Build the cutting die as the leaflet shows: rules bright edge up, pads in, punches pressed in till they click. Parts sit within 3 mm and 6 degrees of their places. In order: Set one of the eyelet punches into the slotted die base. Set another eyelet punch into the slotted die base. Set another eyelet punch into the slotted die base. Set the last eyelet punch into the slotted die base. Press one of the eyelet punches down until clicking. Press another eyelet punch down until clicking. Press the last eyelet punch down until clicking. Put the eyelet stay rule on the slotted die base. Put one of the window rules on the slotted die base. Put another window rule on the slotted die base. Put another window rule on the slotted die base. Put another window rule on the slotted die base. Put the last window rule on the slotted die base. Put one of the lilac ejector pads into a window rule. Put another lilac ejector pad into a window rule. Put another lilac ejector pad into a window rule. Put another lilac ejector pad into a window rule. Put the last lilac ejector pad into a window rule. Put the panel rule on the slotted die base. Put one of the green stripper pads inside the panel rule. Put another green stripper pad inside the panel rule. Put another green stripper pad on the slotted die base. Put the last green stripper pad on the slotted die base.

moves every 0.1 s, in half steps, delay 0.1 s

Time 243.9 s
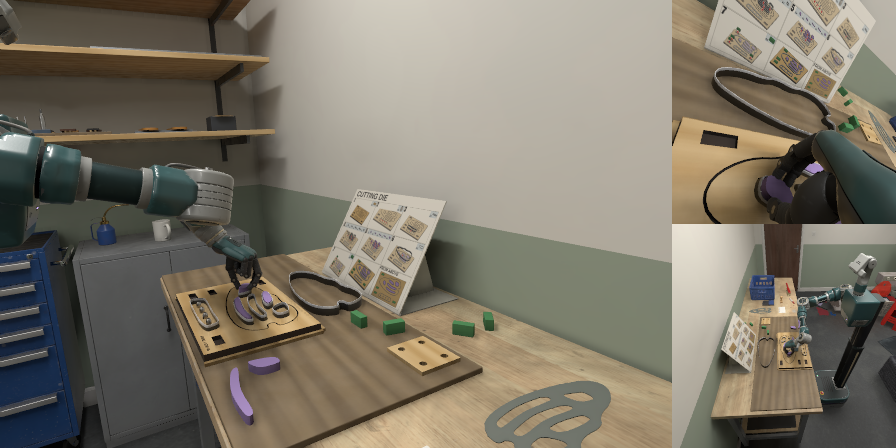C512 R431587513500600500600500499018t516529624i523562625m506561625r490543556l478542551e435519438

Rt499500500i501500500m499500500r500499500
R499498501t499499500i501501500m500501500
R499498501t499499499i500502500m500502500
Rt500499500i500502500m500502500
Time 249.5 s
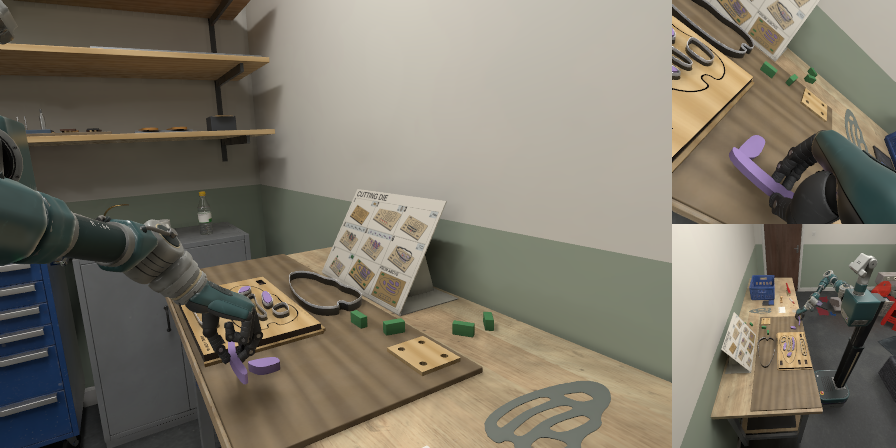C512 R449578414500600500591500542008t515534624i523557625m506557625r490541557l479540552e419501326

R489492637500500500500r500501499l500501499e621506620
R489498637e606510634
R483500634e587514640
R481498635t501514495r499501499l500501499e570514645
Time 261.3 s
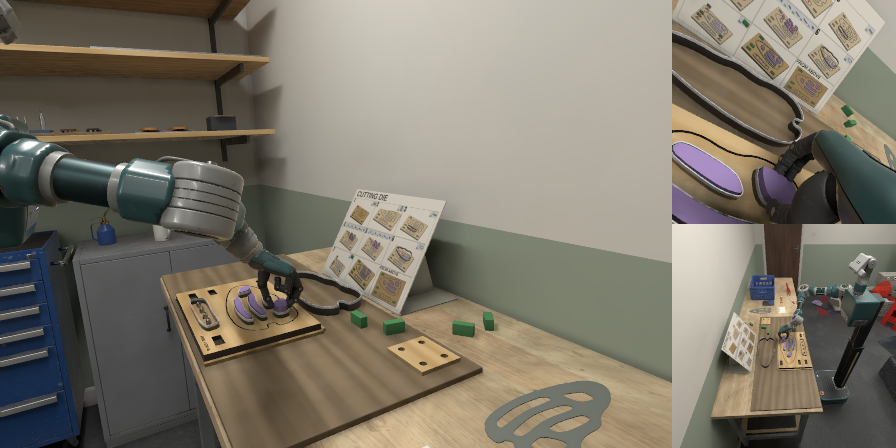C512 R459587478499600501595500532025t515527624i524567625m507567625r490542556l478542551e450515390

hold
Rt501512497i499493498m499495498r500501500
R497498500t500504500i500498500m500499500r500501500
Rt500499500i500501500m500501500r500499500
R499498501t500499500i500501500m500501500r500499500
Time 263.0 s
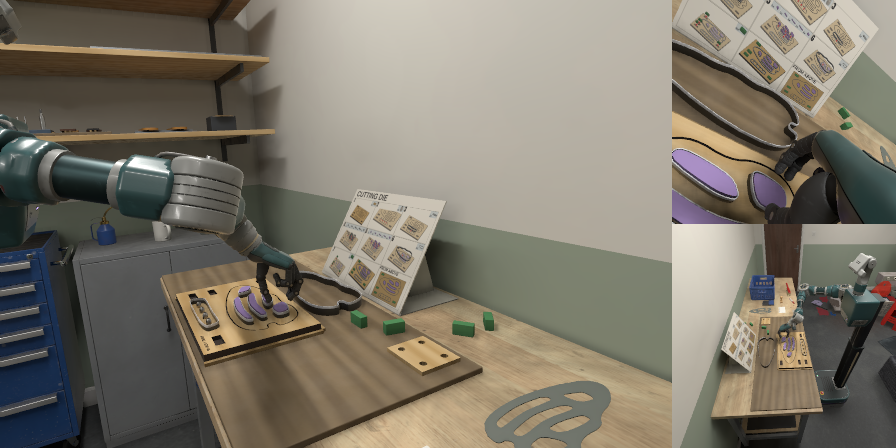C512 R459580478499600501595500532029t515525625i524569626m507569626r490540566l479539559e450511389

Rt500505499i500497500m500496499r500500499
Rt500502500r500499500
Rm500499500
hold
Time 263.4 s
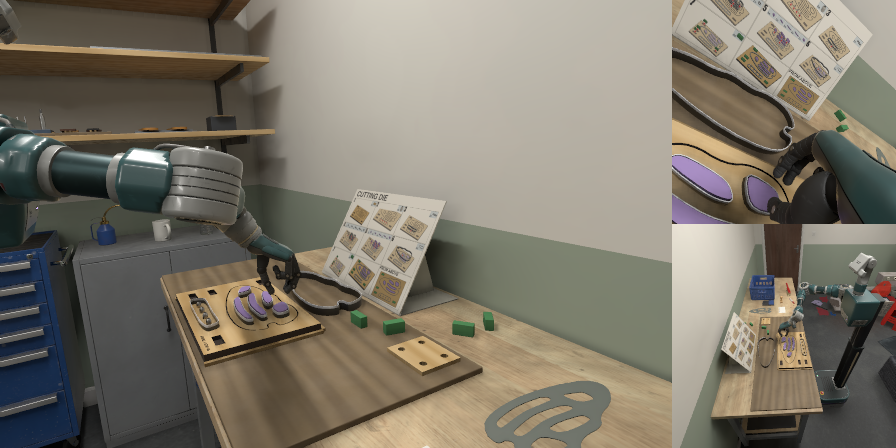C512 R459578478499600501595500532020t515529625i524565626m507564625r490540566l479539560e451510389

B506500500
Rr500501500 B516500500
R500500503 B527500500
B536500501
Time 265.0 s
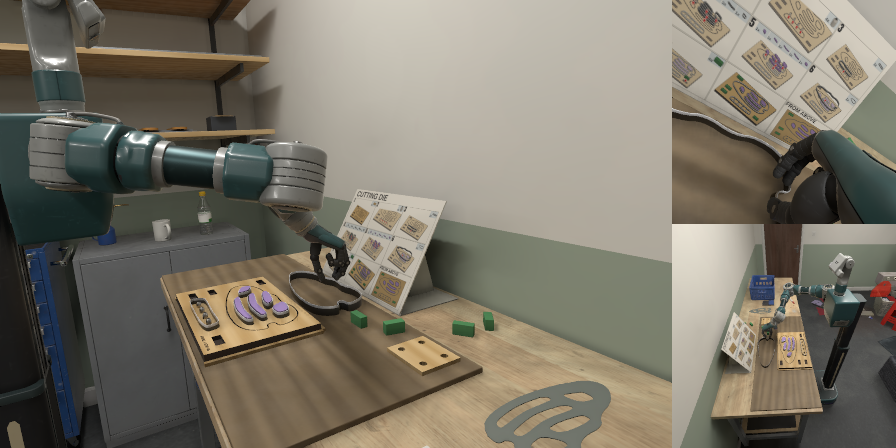C512 R490578501493600498593507535020t515529625i524565626m507564626r490540566l479539560e480510412

R525504617485482533500
R519514611488484531500
R516530590488486525500
R507544551492490515500
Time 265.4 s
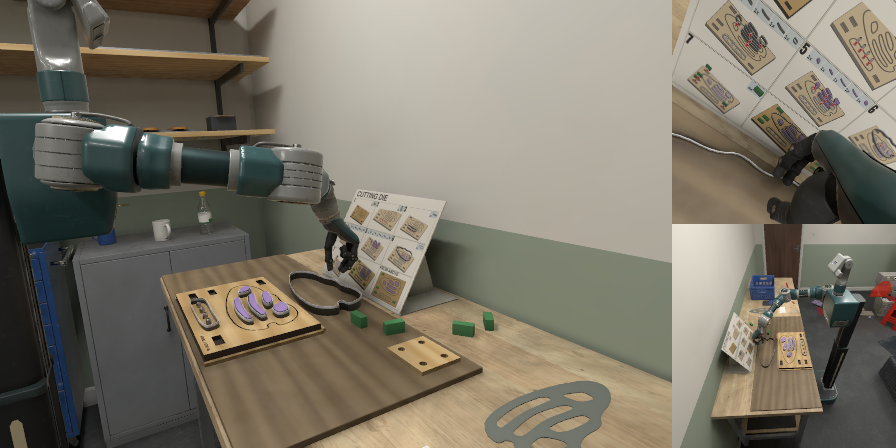C512 R494581523472595485584532544020t515529625i524565626m507564626r490540566l479539560e475512437

R501548518e480524535
R499534499e493514510
hold
hold
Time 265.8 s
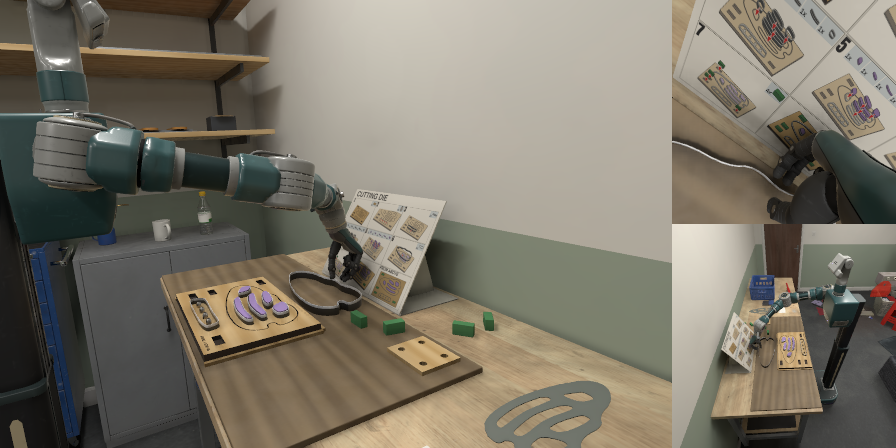C512 R494588526470594484582535545020t515529625i524565626m507564626r490540566l479539560e473515441

R497500500
R497502500
R499514499
R501528499499502499500t500504500i500496500m500496500
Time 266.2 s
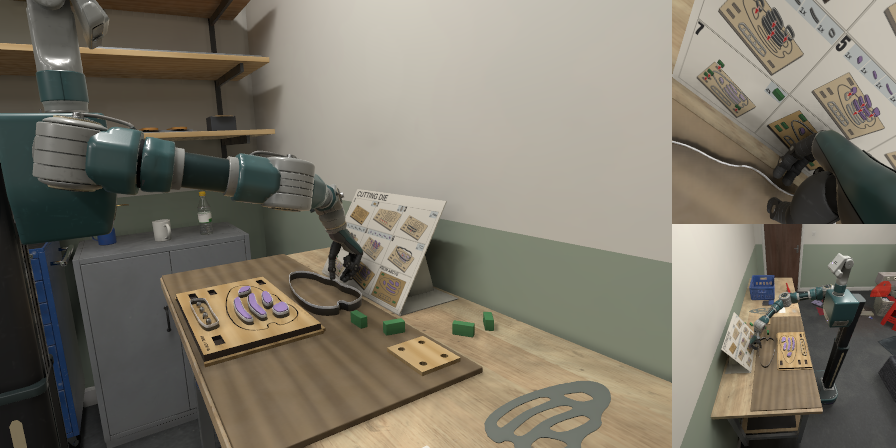C512 R495589526470594484583534545020t515529625i524565626m507564626r490540566l479539560e473516441

R501532499t500506500i500494500m500494500
R499524501t500506500i500494500m500494500
R497512500t500506500i500494500m500494500
Rt500506500i500494500m500494500
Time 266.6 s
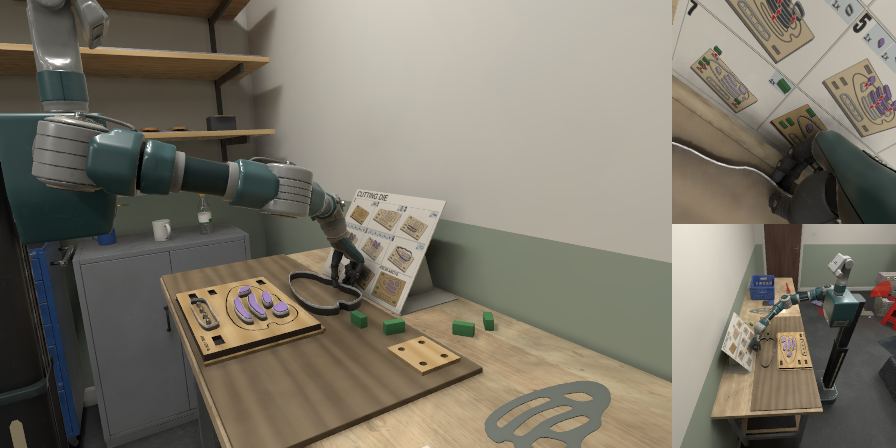C512 R495594526470594484583534544007t515536625i524558626m507557626r490540566l479539560e472519443

Rt500506500i500494500m500494500
Rt500506499i500498499m500498499
Rt501508497i499495498m499495497r500500499l500500499
Rt502517493i498491496m499492495r500500497l500500498
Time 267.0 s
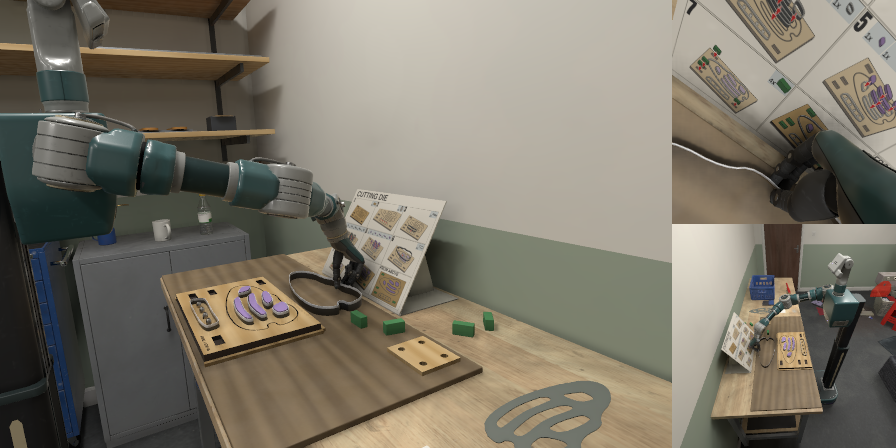C512 R495594526470594484583534544000t515540625i524555626m507554626r490540566l479539559e472519443

Rt502522490i497487495m499488494l501500497
Rr500500497
Rm498488494r500500497l501501497
Rt502522490r500500497
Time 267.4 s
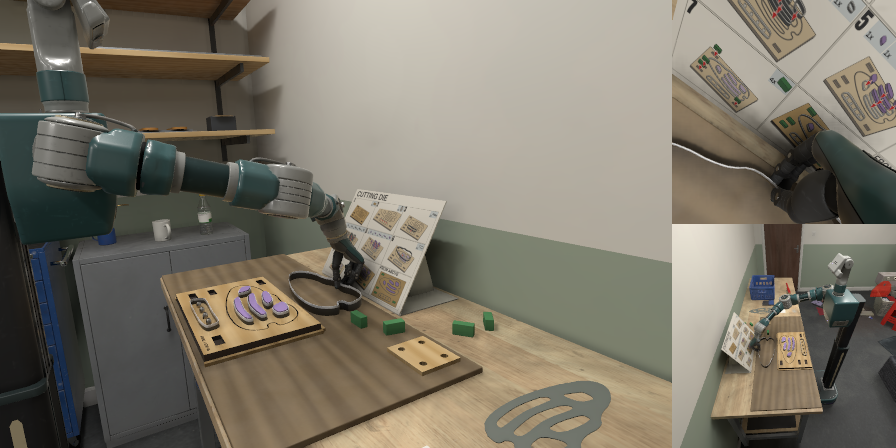C512 R495595525470594484583534544000t515540624i524554626m507553625r490540562l479539556e472519442

R497494500r500500497l500500498
R497472500r500500497l500500498
R494442497
R478424488e519458477
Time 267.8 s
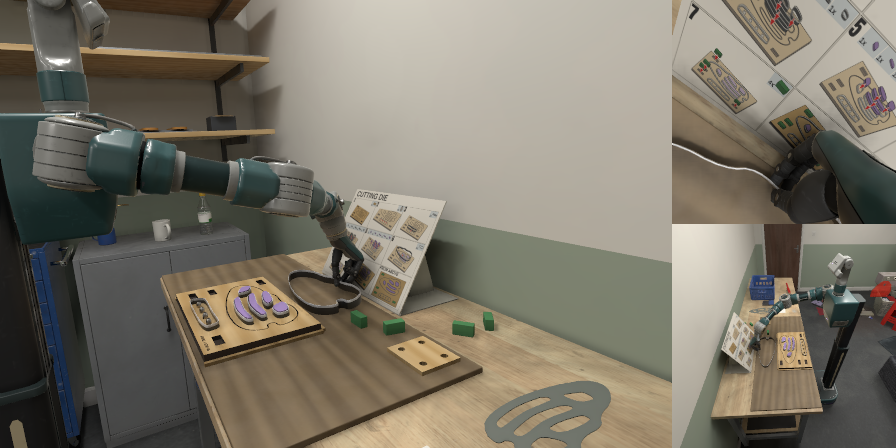C512 R495589525471594484583534544000t515540624i524554625m506553625r490540559l479540553e473516441

R456420473r500501498l500501498
R429444454
R409474440
R397494434m500490495r499501499l500501499e514494445
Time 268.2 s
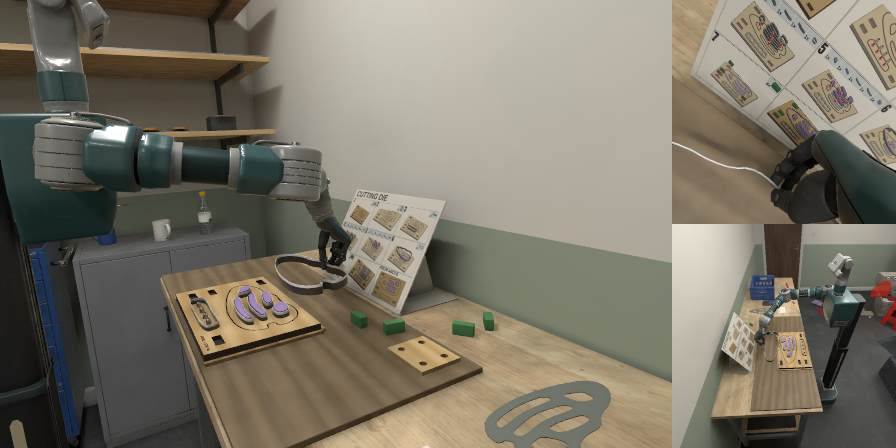C512 R482578516471594484583533544000t515540624i524553625m506553625r490541557l479540551e478510429

R397498434
R404502439
R417506446r500502499
R439516461496500501500
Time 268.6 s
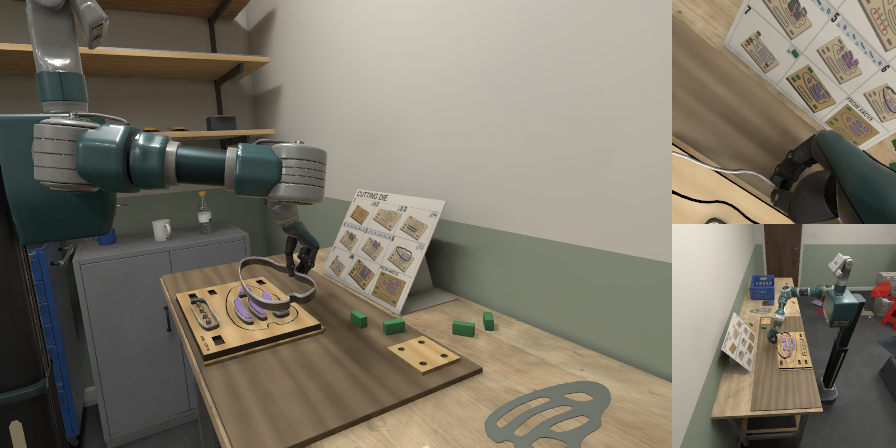C512 R462578503471594484583533544000t515540624i524553625m508553626r490542556l478541551e480510420

R461522476
R480516491
hold
hold
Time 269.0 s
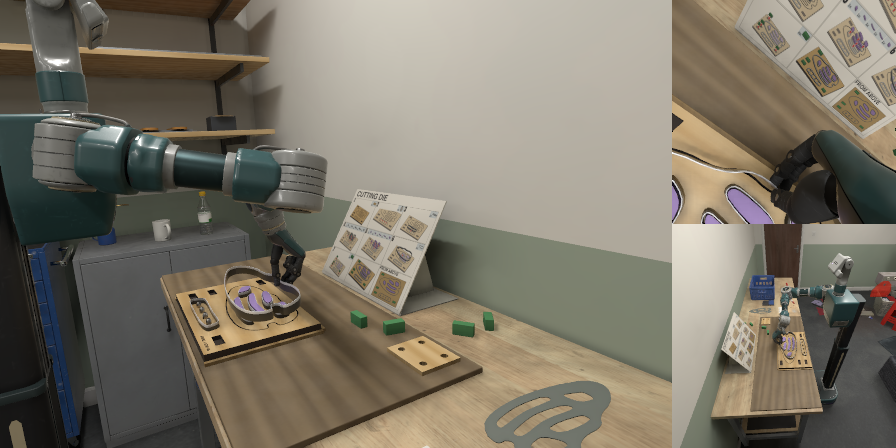C512 R457582499471594483583533544000t515540624i524553625m508553626r490543556l478541551e479513419

R496498501500500503500
hold
R499498501499500501500
R499502501496502501500e500494508
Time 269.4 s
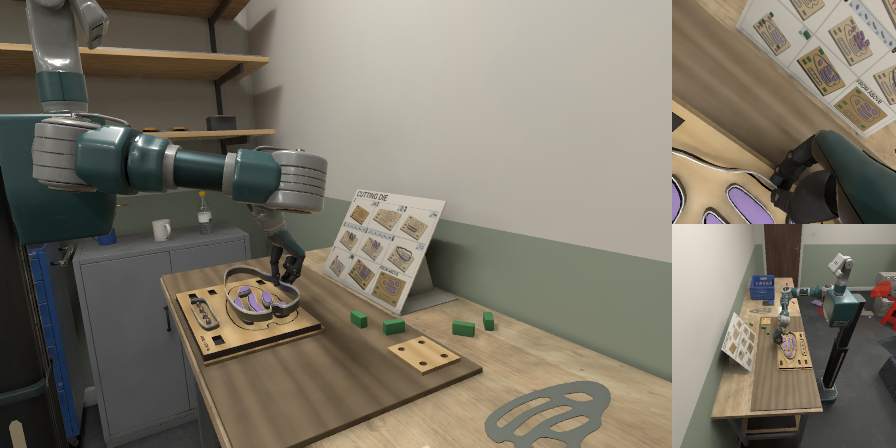C512 R457582499470594483583534544000t515540624i524553625m508553626r490543556l478541551e479513419

R497506503491506503500
R497510503490506504500
R497510500491506503500
R497510500493504501500
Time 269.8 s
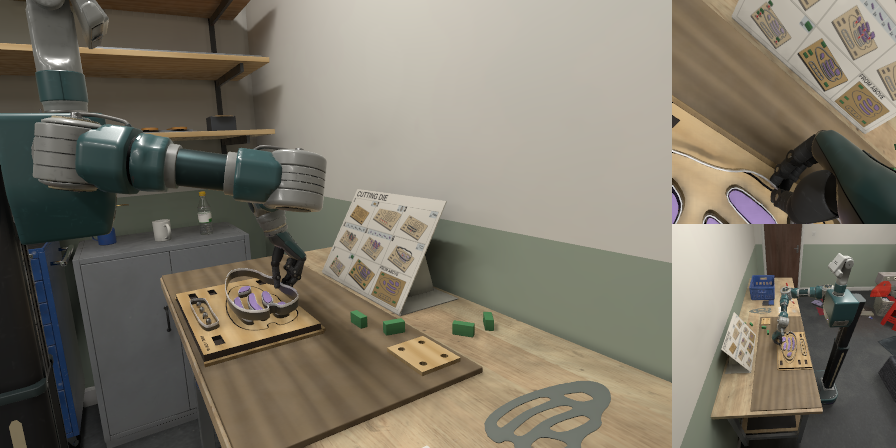C512 R457584499468592479584538538000t515540624i524553625m508553626r490543556l478541551e479513422

R497510500
R497510500
R497508500
R499508501t503523490i497491496m498488494
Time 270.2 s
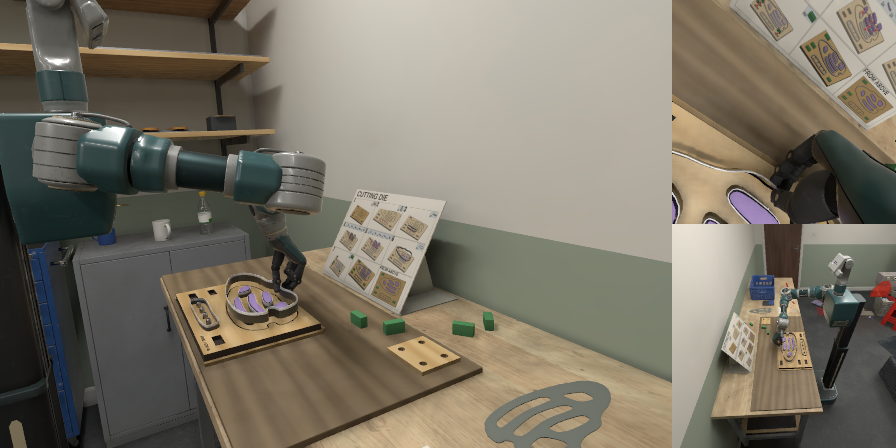C512 R457586499468592478585538537000t515540624i524553625m508553626r490543556l478541551e479514423

R499510501
R499508501
R497508500
R497506500
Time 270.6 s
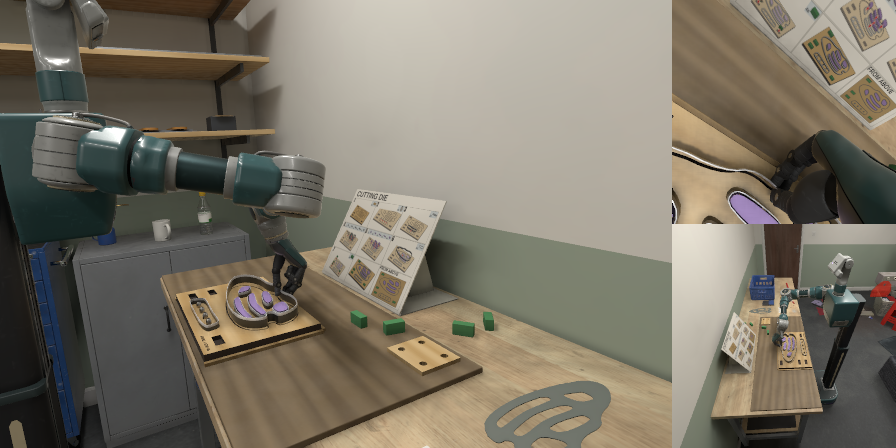C512 R458589499468592478585538537000t516540624i523553625m509553626r490543556l478541551e478515423

R497506500
R496504501
R496504501
R497498500
Ri499492497
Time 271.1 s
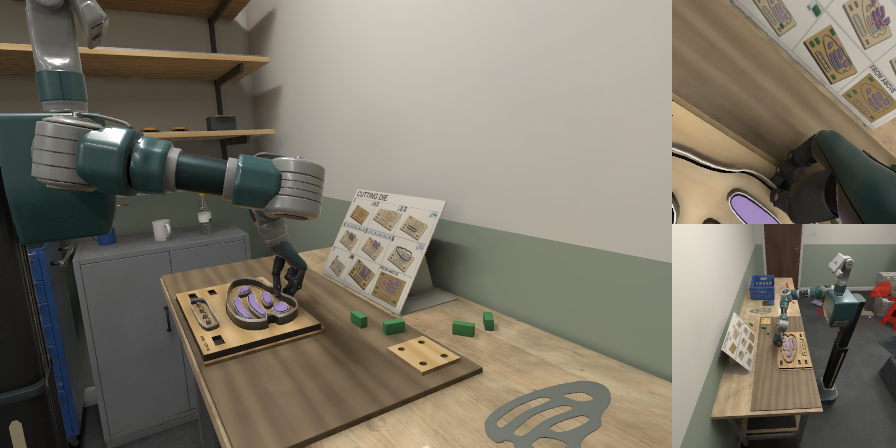C512 R458589499468592478585538537000t516539624i522552625m509553626r490543556l478541551e478516423

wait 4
R497498503500500500500t501513495i499496498m498493496
Rt500501500i500499500m500499500
Rt500499500i500501500m500501500
R497498500t500499500i500502500m500502500
Rt500499500i500502500m500503500
Rt500498500i500503500m500503500
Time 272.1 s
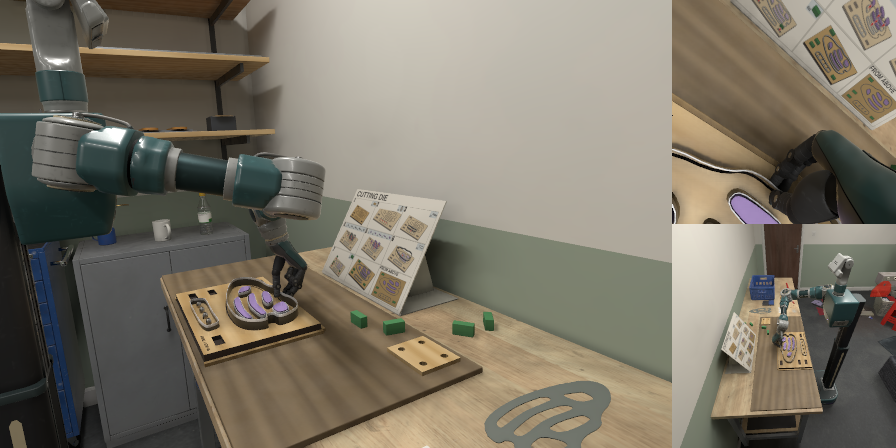C512 R457589499468592478585538537003t516537625i523555625m509555626r490543556l478541551e478516423

Rt500495500i500505500m500506500r500499502l500499502
Rt500497499m499505499r500498506l500498505
Rt499498499m498503499r500499504
R497496500t499500500i500502501r500497504
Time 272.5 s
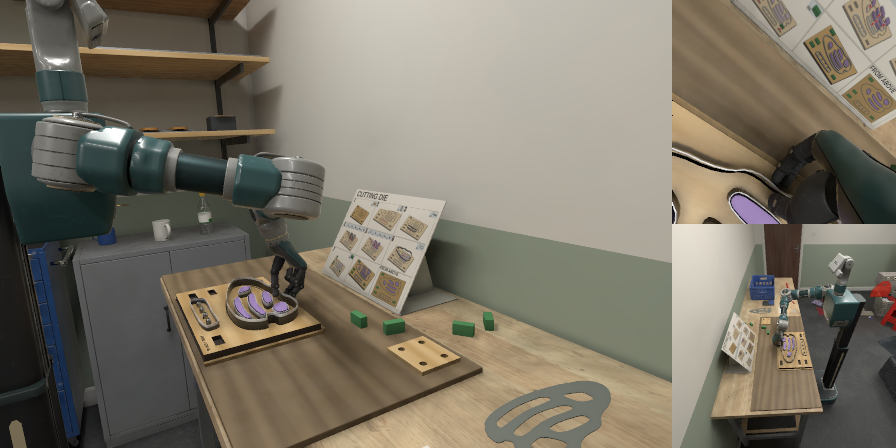C512 R457589499468592478584538537011t516533624i523558625m508561625r490542560l478539555e478516423

R493476501503500497500i501503500r500498504l501500502
R484458501504500493500i500501500
R460460499510500482500l501500502
R436474499518502469500r500500502l500500502
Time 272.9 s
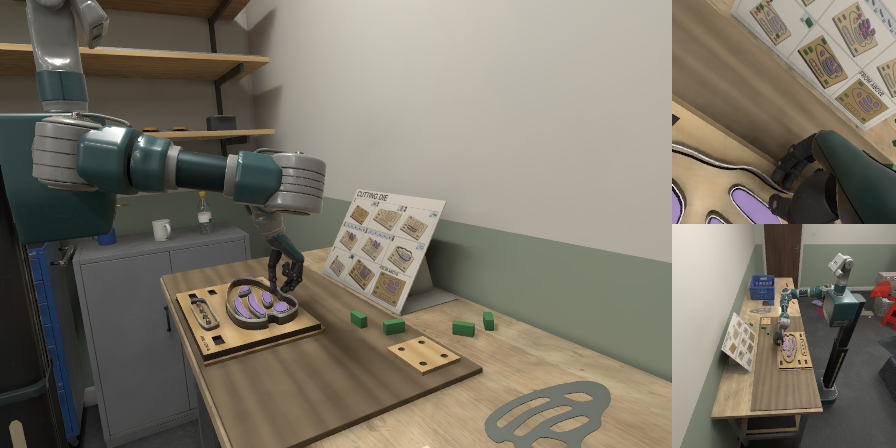C512 R454583499474595482587531539013t515533625i524561625m507561625r490540564l479539557e479513423

R426486500522500465500
R429494501522500468500l500500502e489512541
R443498501518500475500r500501501
R459498500513500482500
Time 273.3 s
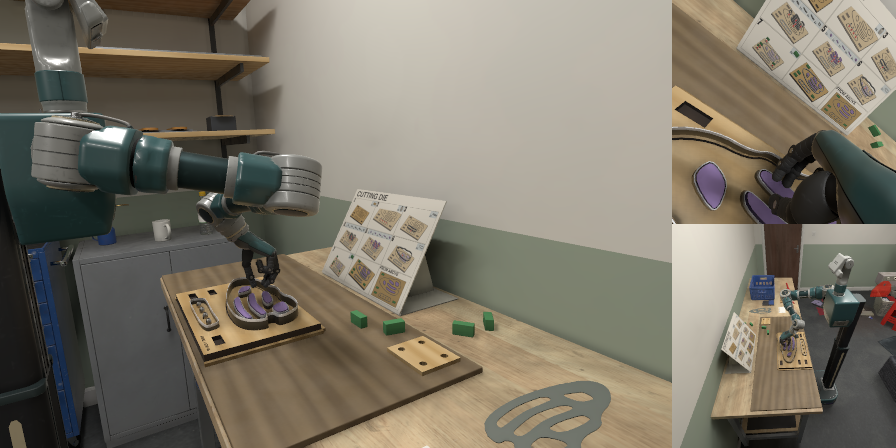C512 R441581499496600497591505541012t515533625i523560625m507561625r490540566l478539559e477516431

R477498499507500490500
hold
hold
hold
hold
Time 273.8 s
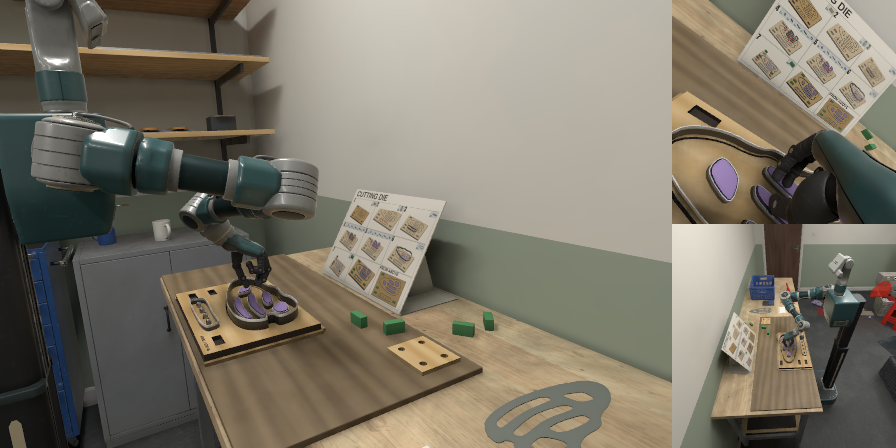C512 R439581499500600501591500541012t515533625i523560625m507561625r490540566l479539560e476517433

Rt500492501i501511501m500504501r500500501
Rt499470501i501535499m500522502r499502515l501498505
Rt498450494i500554490m499548495r496524541l499506529
Rt500447485i499553482m498557485r495564544l494540544
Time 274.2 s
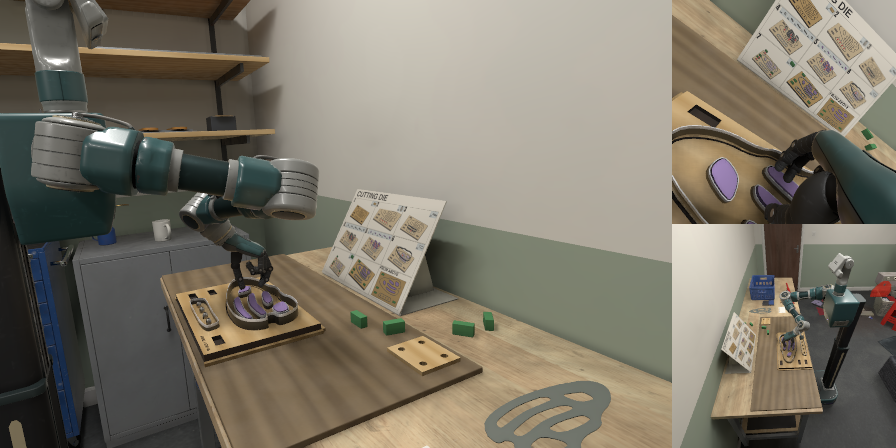C512 R439581499500600501591500541070t514505626i524595624m507585626r489543586l480537570e476517433

Rt499461483i496533484m497545482r496586519l488578524
Rt500479486i497516489r500564496l492574496
Rt501492493i498506496r503529489l495544479
Rt502496496r502508495l501515486
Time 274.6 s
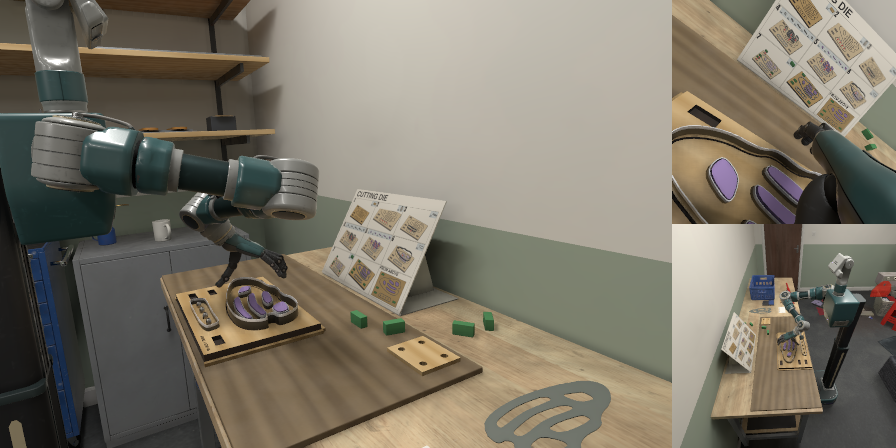C512 R439581499500600501591500541096t514465608i521629607m504630609r487628606l468619590e476517433

R497502503r501503498l501506493
R497516503499502499500
R497532503497504500500
R497536503
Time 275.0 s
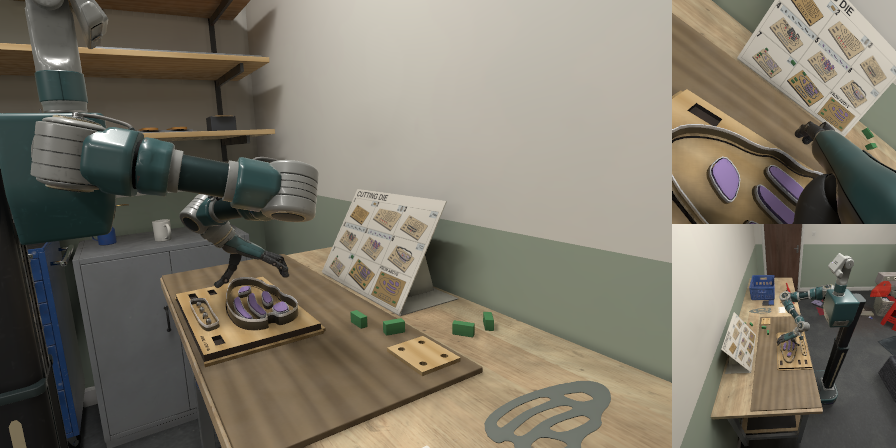C512 R439584500500600500592500540096t516464606i521630607m504630608r487630604l469625583e475519433

R496530501t500503502i500496503m500497502r500498503l501498502
R497520500t500505505i500494505m500495504r500495505l501496504
R497516500i500494505m500495505l501497504
Ri500495504m500496504r500494505
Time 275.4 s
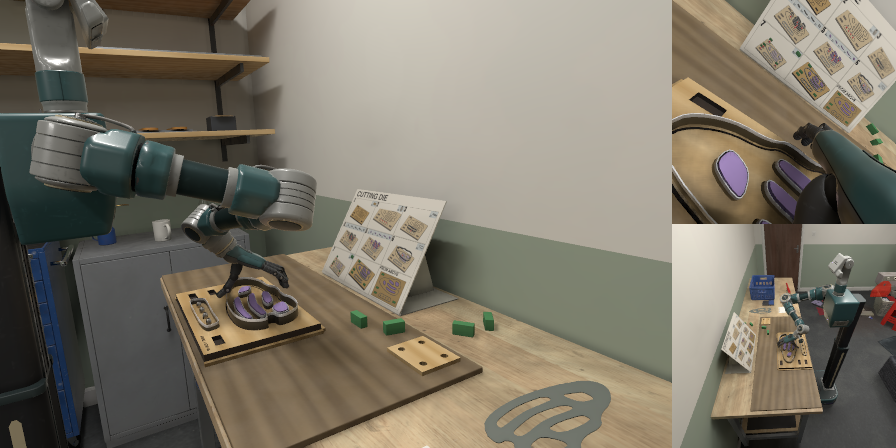C512 R439589500500600500592501539096t515468610i521625612m504626612r488626609l470622587e474522433

Rt500502502i500494504m500495504r500495504l501499502
Rt500503502i500495504m500494504r500495504l501496504
Rt499503502i500495504m500495504r500494504l501495505
Rt499503502i500495503m500495503r500494504
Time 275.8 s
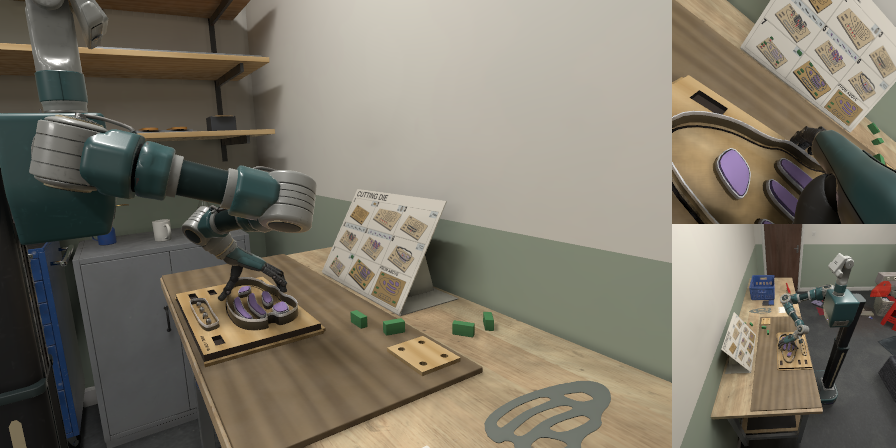C512 R439590500500600500592501539096t515471613i521619616m504620617r488620614l471618591e474523433

Rt500498499i500499501m500495504r500495504l501497503
Rt500501500i500497501m500499500r500495503l500494505
Rt500507503i500495502m500499499r500498501l500493506
Rt500513507i500492503m500498499r500498501
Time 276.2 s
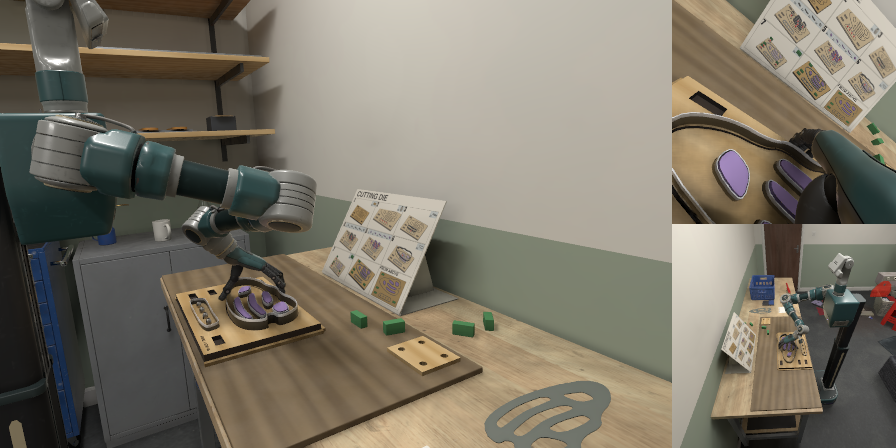C512 R439589500500600500592500539096t515472614i521616618m504618618r488616617l472612597e474523433

Rt500513507i500492504m500496501r500497501
Rt500510505i500490504m500495502
Rr500495502
R499502501t499509503
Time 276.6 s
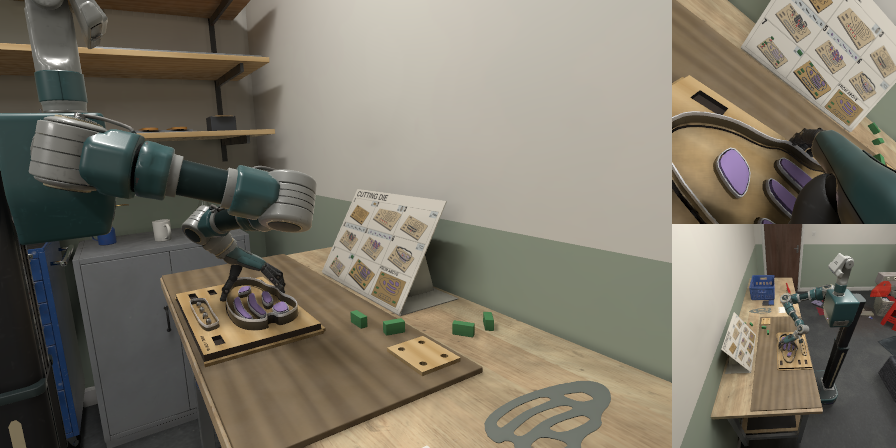C512 R439589500499600499592501540096t516475616i521617617m504618618r488617616l472609599e474522433

R496502498501498499500m500494501
R494502497e501494501
R494502497500498497500t497506502i500488505m501493502
R494502500
R494504500t495505502i499487505
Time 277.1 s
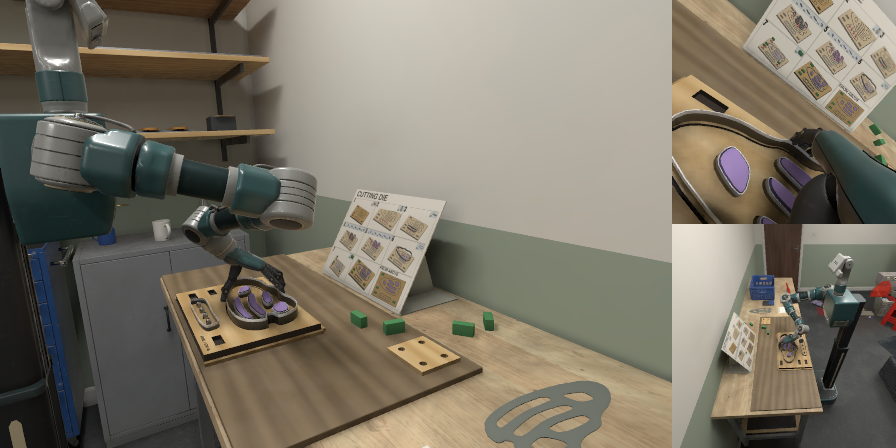C512 R439589499499600500591501541096t518476617i521618617m504619618r487618616l472609599e474521433

R494508500
R496510498
R497500500500500500500t495505501i500487505r501495502
hold
hold
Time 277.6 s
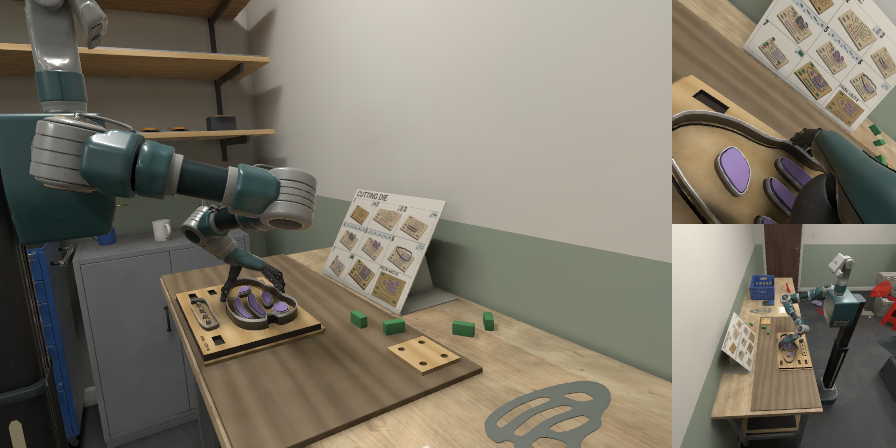C512 R439589499498600499591502541096t516476617i521618617m504619618r488617616l472609599e474522433

hold
Rt494504501i500486505m501492502
hold
R494500500500498497500
R493502498499496499500
R493502496
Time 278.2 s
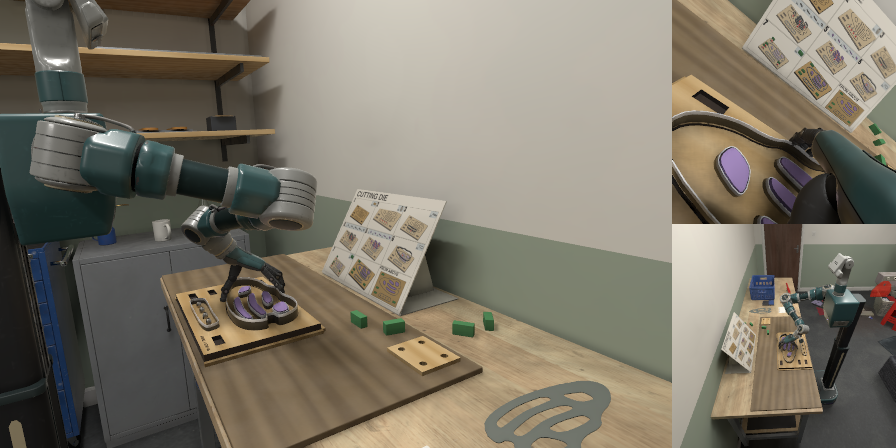C512 R438589499499600500591501541096t516476617i521617617m504619618r488617616l472609599e474522433

hold
R497502500
R497500503
R496500504500498500500
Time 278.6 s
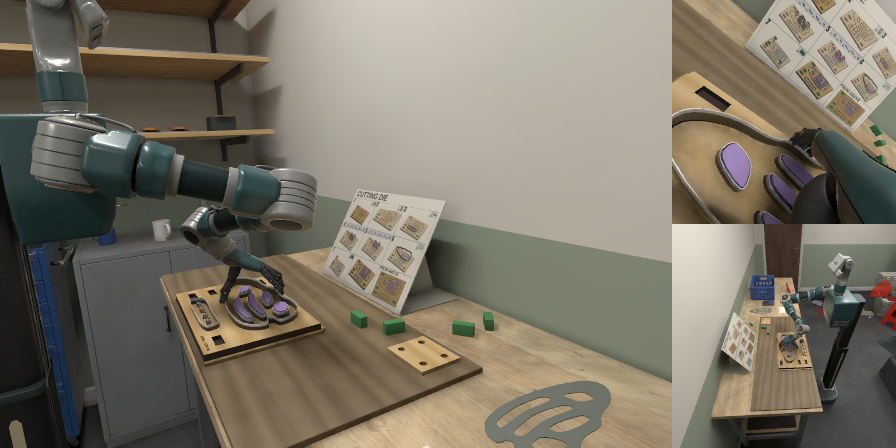C512 R438590499499600499591501542096t515476617i521617617m504619618r488618616l472609599e474522433

R496502501
R494502500500500500500t496503501i500485506
R497502500
R497502500500498500500
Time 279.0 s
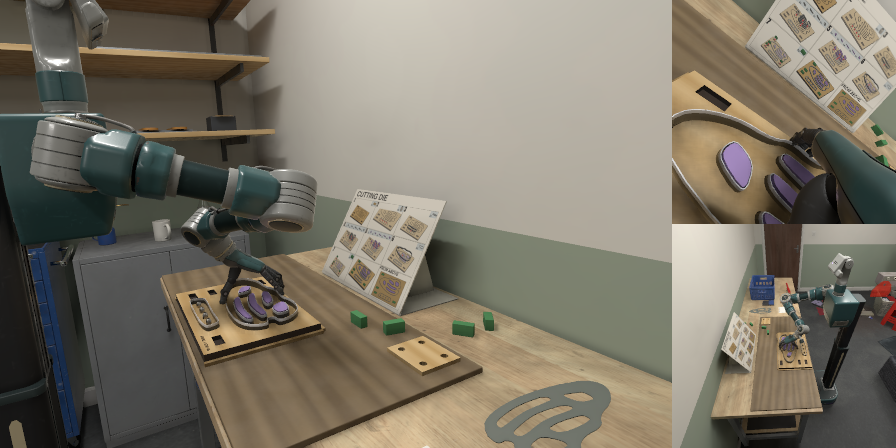C512 R438591499499600499591501542096t515475617i521617617m504619618r488617616l472609599e474522433

R497504500
R496504501
R496504501
R494502500
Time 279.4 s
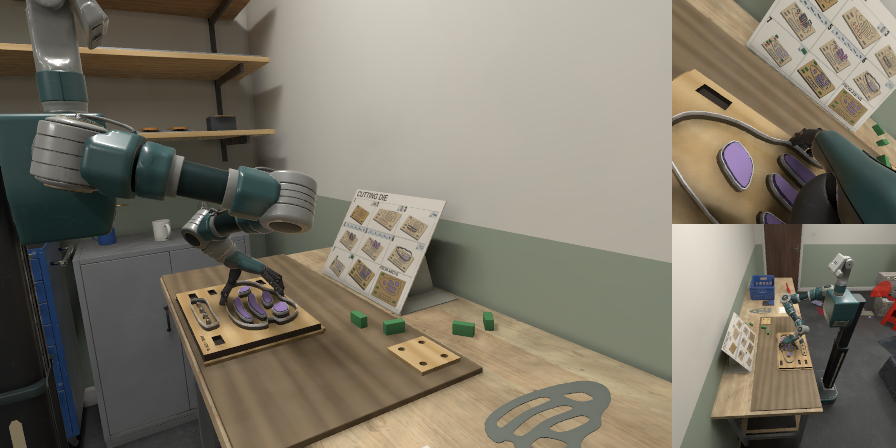C512 R438592499499600499591501542096t516475617i521617618m504618618r488617616l472609599e474523433

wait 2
Rt501502501i499490504m501495502r501497501
Rt499501500i500498501m500499500r500499500
R496498501t499499499i500501499m500501499r500501500l500501499
R496498501t499498499i500501499m500501499r500501499l500502499
Rt498498498i500501499m500501498r500502499l500503498
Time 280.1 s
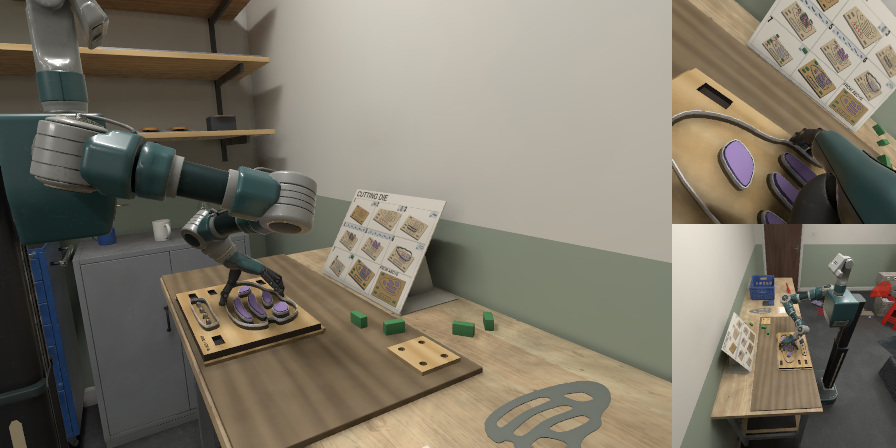C512 R438592499499600499591502542096t516474616i521619616m504620617r488619616l472609599e474523433

R497500500t497498498i500502498m500502498r500502498l500504497
Rt500494495i500506495m500506495r500507494l500506494
Rt501491492i500510491m500510491r500510490l498513486
Ri500508493m500508494r500509492
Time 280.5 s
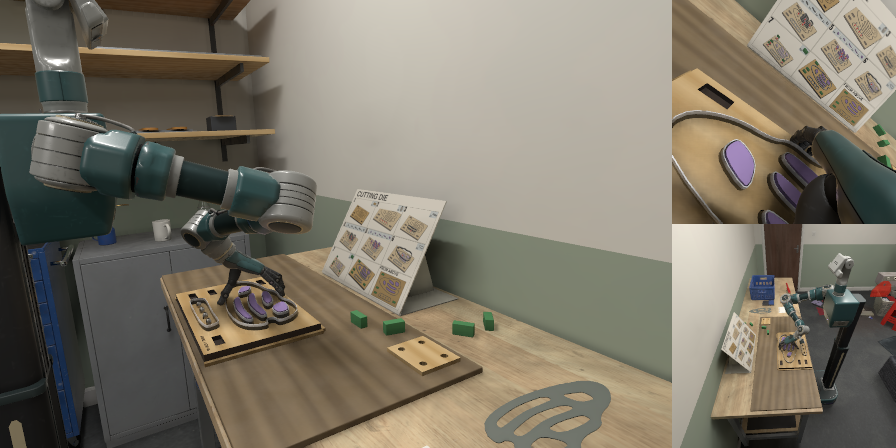C512 R438592499499600499590501543096t515469612i521624612m504625613r488624611l472614595e474523433

Rt500497496r500505495
R499496501r500502498l499504496
R499478501l499503496
R497458500
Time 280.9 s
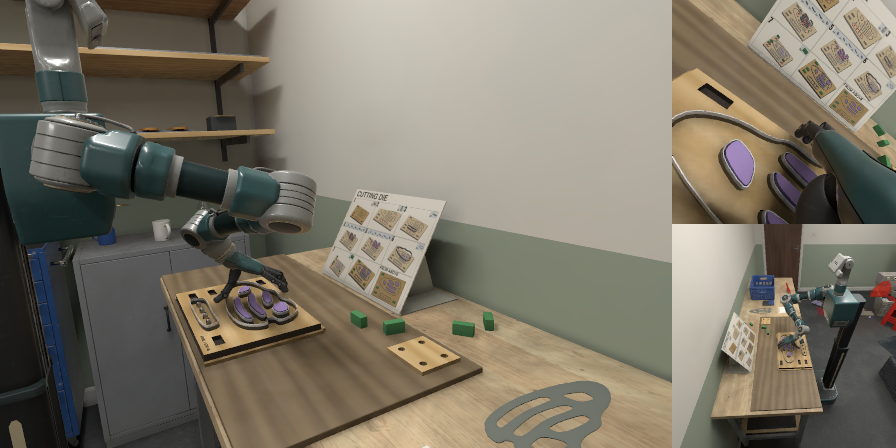C512 R438591499499600499590501543096t515464606i521630607m504631608r488631604l470624585e474522432

R496452501m500499500
R497458500e506474503
R499476501
hold
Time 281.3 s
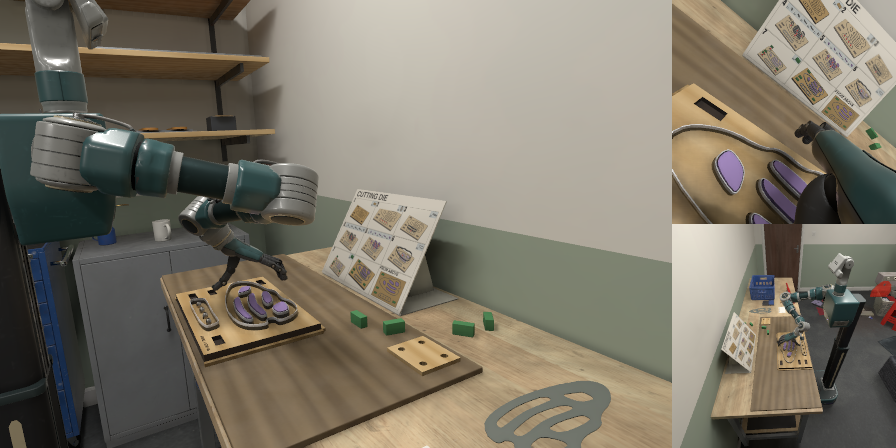C512 R438582499499600500590501543096t515464606i521630607m504630609r488631604l469625583e476518433

hold
hold
R496498501t500502503i500497504m500499501r500498501
Rt501508508i501491509m501494506r499481508l501493509
Rt501516513i502484513m502486512r500434503l503462522
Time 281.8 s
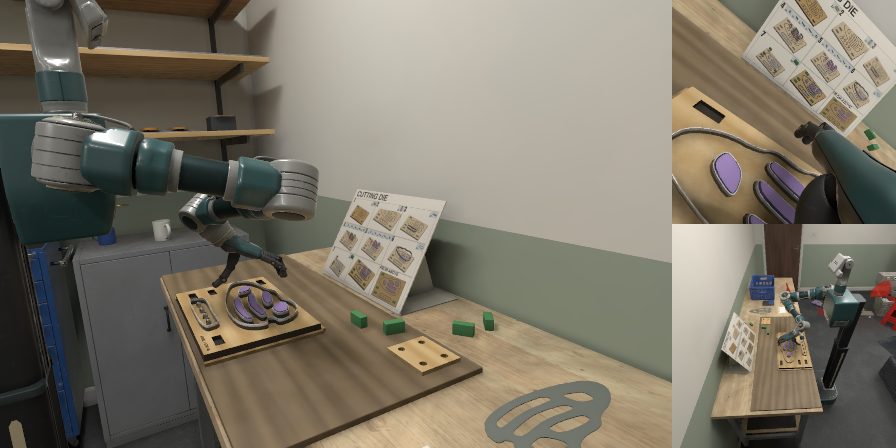C512 R438582499499600499590501543096t515466610i522627611m504628611r487625607l469624585e476518433

Rt500519513i502480513m502485512r502419477l508426508
Rt500516508i501487507m501483510r503438453l508425472
Rt499509504i500491504r502475461l505457456
Rr501495482l502490470
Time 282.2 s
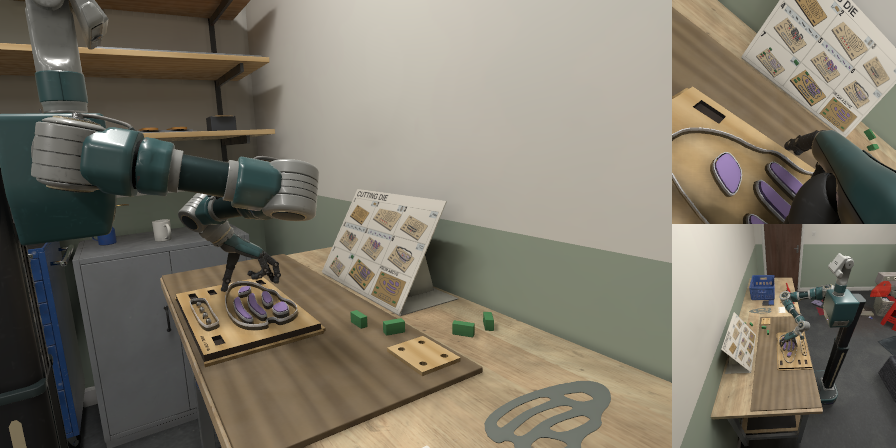C512 R438582499499600499590501543096t515486622i523606624m506609624r490541571l478539572e476518433

Rl501499492
Rr501500498l501500498
R497496500t500503501i501498500m500496500r500500499l501500497
R497472500t500508501i501493500m500491500
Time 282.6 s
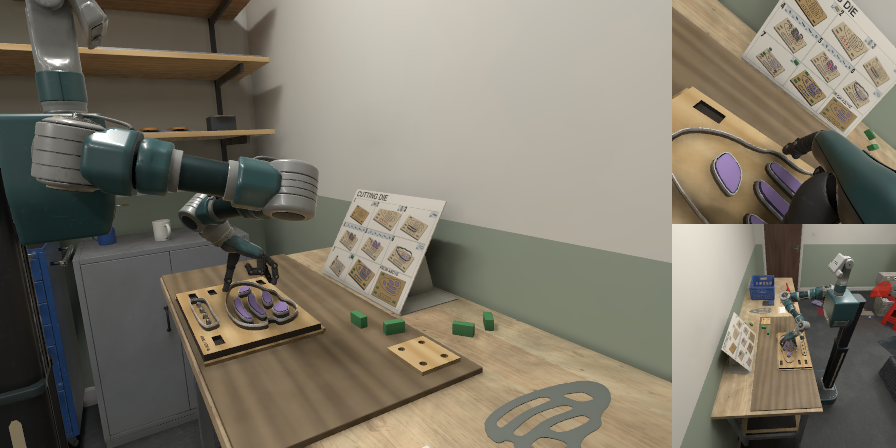C512 R438581499499600499590501543096t515488623i523602626m506606625r490540566l479539561e476517433

R499444501t500512501i500490500m500487500l500500498
R497418503t500511500m500487500e507454504
R496398501t500512500i500491499m500487500e510424507
R496386501t500513500i500490499m500488500e508378512
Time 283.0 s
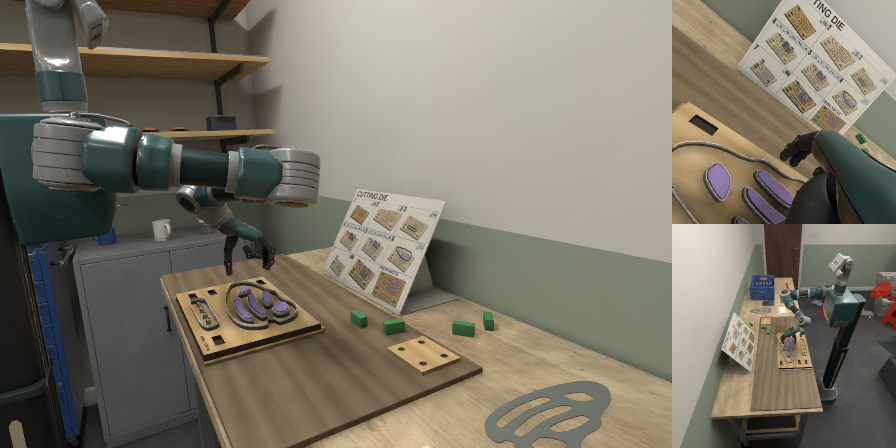C512 R438565499499600500590501543072t515503624i523590626m506589625r490540566l479539560e477507434

R497384503t500514500i500489500m500488500e501358504
R494396503t500512500i500487500m500488500e493376498
R493414501t500510500i500488500m501489500e493416490
R496448501t500501500i500499500m500499500e497460491
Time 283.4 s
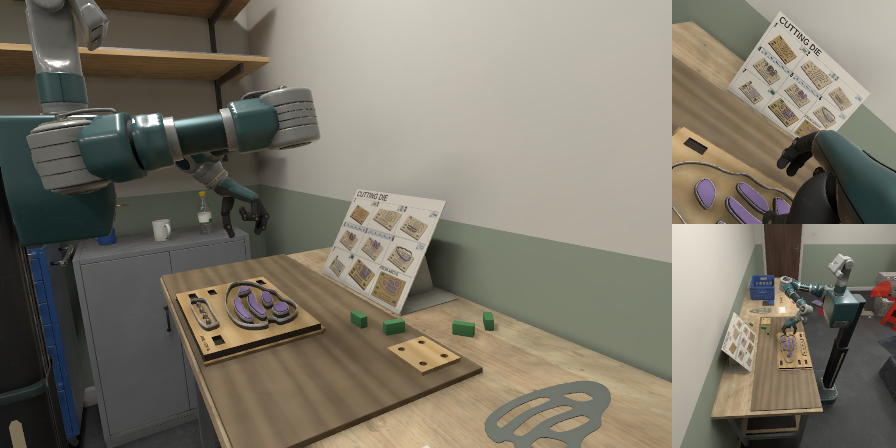C512 R437544499499600499590501543041t515518624i523574625m506574625r490540566l479539560e477482434

Rt501507499i500498499m500497499r500500498l500500499
Rt500502500i500498500m500498500r500500499l501500500
Rt500503500i500496500
Rt500503500i500499500
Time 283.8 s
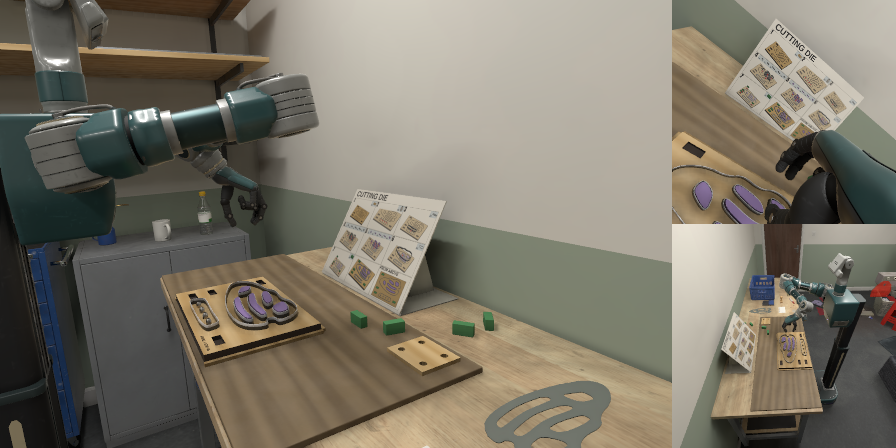C512 R438541499499600499590501543034t515522624i523571625m506571625r490540565l479539559e476481433

Rt500501500i500499500r500500501
R497502500t500504500i500498500m500498500r500500501
R499512501t501509499i500495500m500495499r500500497l500500498e501514499
R499526501t500499500i500500501m500500501r501500500l499500500e501528499
R496538501i500502500m500502500r500500501l500500501e500538500
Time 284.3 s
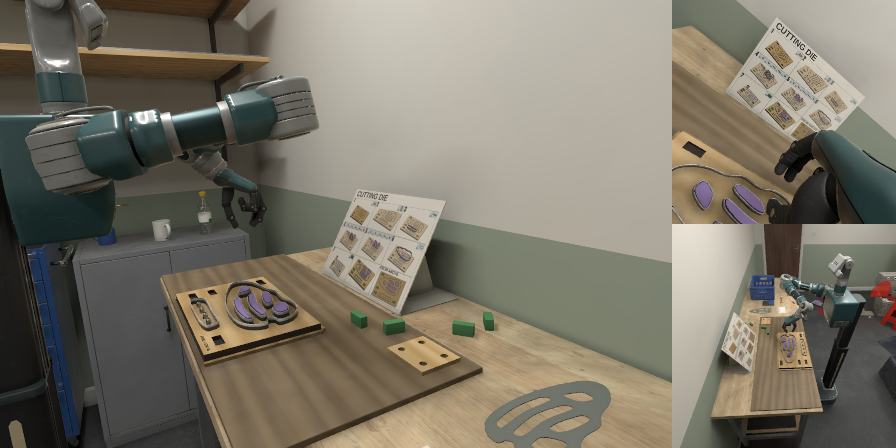C512 R438544499499600499590501543025t516528624i523568625m506568625r490540564l479539558e477484434

R496548501e500546500
R496550501m500501500e501550499
R497548500e501548499
R497540500e501540499
